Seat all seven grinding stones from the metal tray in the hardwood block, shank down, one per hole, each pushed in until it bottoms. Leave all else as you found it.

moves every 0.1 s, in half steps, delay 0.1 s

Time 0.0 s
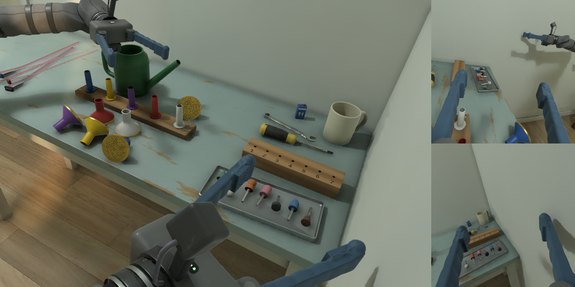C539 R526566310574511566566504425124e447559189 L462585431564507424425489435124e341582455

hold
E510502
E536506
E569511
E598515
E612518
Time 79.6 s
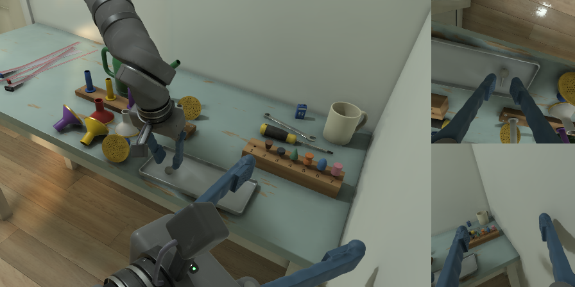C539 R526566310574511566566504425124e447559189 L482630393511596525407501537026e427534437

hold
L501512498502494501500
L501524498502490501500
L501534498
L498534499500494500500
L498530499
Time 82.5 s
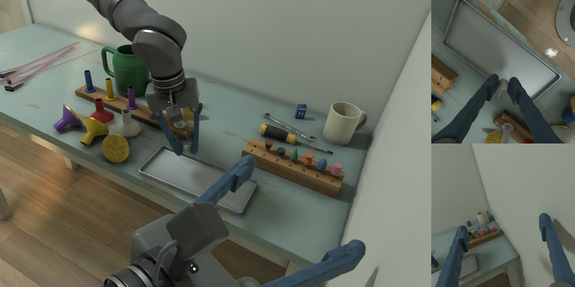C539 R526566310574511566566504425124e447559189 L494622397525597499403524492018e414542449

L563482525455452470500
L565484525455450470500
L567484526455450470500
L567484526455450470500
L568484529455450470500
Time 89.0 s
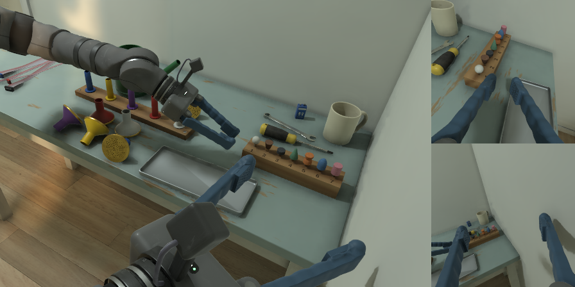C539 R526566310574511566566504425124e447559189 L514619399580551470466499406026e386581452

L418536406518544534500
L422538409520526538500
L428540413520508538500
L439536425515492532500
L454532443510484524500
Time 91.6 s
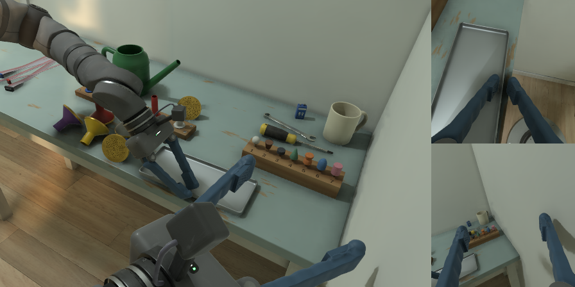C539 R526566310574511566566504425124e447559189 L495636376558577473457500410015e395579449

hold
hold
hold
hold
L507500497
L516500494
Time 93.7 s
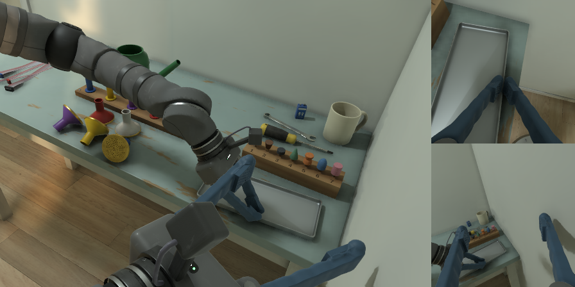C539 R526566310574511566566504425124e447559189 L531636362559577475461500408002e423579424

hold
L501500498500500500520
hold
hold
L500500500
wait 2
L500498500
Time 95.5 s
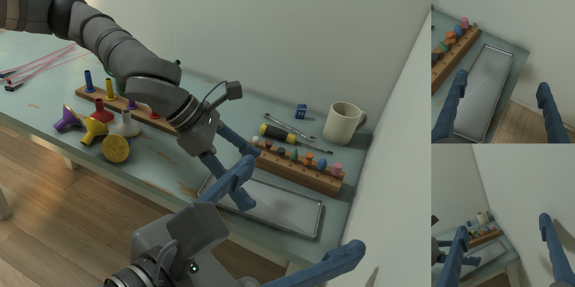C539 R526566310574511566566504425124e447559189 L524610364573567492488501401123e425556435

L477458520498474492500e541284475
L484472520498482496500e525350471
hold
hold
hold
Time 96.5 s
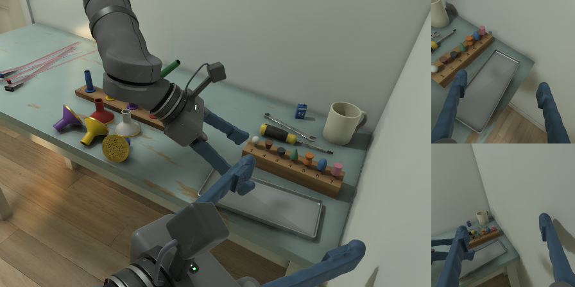C539 R526566310574511566566504425124e447559189 L521604367577564500500500400123e431528431

hold
hold
hold
hold
hold
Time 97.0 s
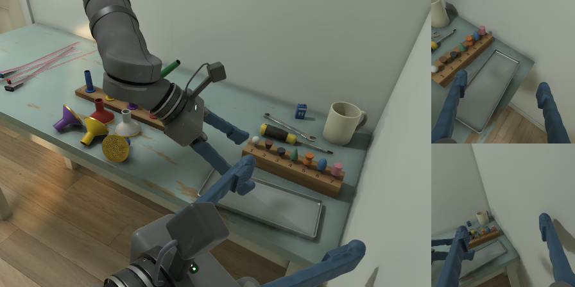C539 R526566310574511566566504425124e447559189 L521604367576564500500500400123e431528431

done
